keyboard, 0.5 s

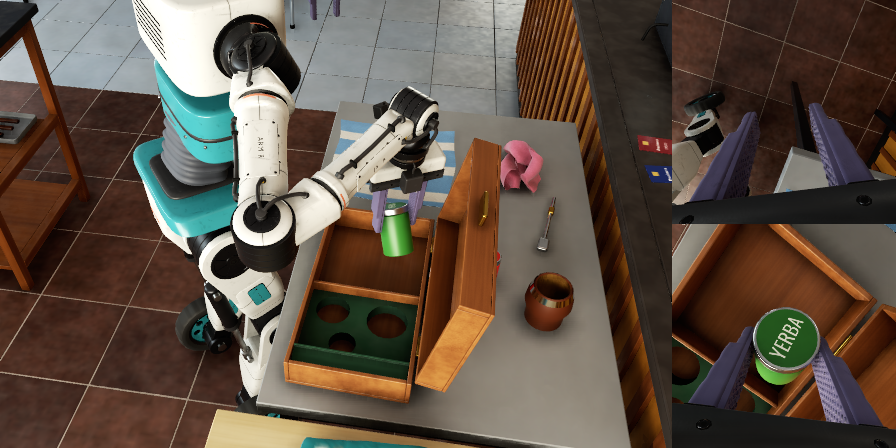R 110 834 877, -4 99 12, 95 0 31, 54. L -25 794 1608, 0 100 0, 95 0 31, 50. Base. Camera 973, 0 69 72, 100 0 0

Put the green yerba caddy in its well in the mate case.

R> a54 f1 s65 i16 q10 j7 x10
